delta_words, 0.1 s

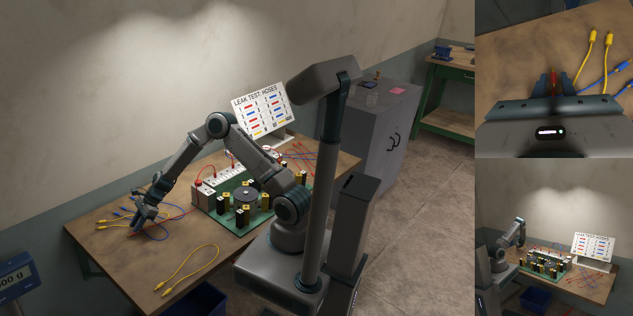R -407 1054 1189, -53 78 -33, -55 -1 84, 28. Base. Camera 1094, 1 52 86, 100 -1 0

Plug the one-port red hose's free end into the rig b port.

R right 1 down 16 near 1 tipaway 0 B500500500
